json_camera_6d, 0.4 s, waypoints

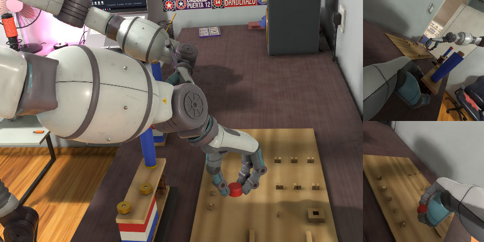R 114 136 931, 9 88 47, 93 -24 27, 22, tips 21 35 153, 34 78 154, 8 77 154. L -57 -54 1399, -64 68 -35, -68 -29 67, 37, tips 22 -29 153, 29 -84 154, 6 -87 154. Base. Camera 634, -10 -88 -46
{"right": {"position": [0.114, 0.136, 0.931], "rotation": [-0.346, -0.410, 0.844, 0.934, -0.240, 0.266], "gripper": 0.022, "thumb": [0.021, 0.035, 0.153], "index": [0.034, 0.078, 0.154], "middle": [0.008, 0.077, 0.154]}, "left": {"position": [-0.057, -0.054, 1.399], "rotation": [-0.357, -0.670, -0.650, -0.682, -0.288, 0.672], "gripper": 0.037, "thumb": [0.022, -0.029, 0.153], "index": [0.029, -0.084, 0.154], "middle": [0.006, -0.087, 0.154]}, "base": [0.000, 0.000, 0.000]}

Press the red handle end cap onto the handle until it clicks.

{"right": {"position": [0.060, 0.034, 1.028], "rotation": [-0.295, -0.418, 0.859, 0.951, -0.212, 0.224], "gripper": 0.007, "thumb": [0.024, 0.060, 0.145], "index": [0.032, 0.065, 0.151], "middle": [0.008, 0.066, 0.149]}, "left": {"position": [-0.056, -0.053, 1.399], "rotation": [-0.358, -0.669, -0.651, -0.682, -0.289, 0.672], "gripper": 0.022, "thumb": [0.024, -0.052, 0.147], "index": [0.029, -0.071, 0.150], "middle": [0.006, -0.077, 0.150]}, "base": [0.000, 0.000, 0.000]}
